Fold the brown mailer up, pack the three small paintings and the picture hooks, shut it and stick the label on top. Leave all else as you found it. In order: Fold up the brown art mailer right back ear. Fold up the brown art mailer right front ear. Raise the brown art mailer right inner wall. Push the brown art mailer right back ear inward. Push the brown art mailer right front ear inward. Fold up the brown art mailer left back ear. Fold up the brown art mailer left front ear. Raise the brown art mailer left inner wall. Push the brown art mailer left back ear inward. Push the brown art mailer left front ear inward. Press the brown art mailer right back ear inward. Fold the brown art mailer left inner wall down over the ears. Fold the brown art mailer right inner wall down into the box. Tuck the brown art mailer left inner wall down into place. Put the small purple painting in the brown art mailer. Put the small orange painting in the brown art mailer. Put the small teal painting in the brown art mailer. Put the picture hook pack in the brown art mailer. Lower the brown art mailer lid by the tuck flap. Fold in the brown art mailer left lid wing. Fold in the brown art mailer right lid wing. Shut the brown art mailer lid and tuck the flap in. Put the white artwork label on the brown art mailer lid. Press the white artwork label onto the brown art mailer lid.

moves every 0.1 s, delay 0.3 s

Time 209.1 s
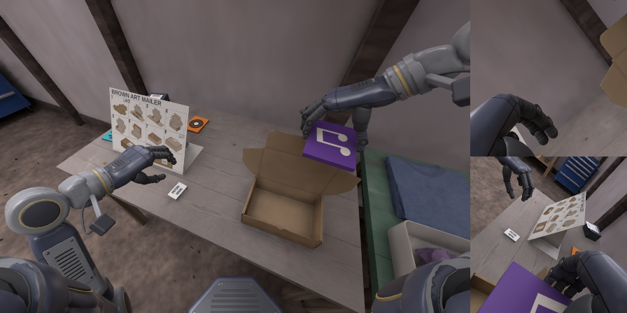C548 R549562322492600498410493542095t517475617i522585626m504585626r488584621l472611597e622555268 L451590321533582547454557433034t514478624i523429626m507429626r490460566l478461560e426630244 E500548

B479494481
hold
hold
hold
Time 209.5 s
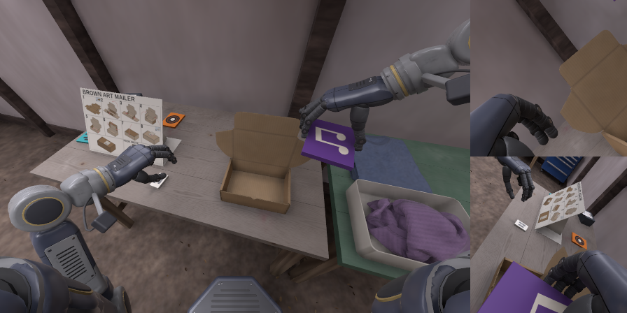C548 R549562323492600499410493542095t517475617i522585626m504585626r488584621l472611597e621555270 L451590323533582547454557433034t514478624i523429626m507429626r490460566l478461560e425630246 E500548

hold
hold
hold
hold
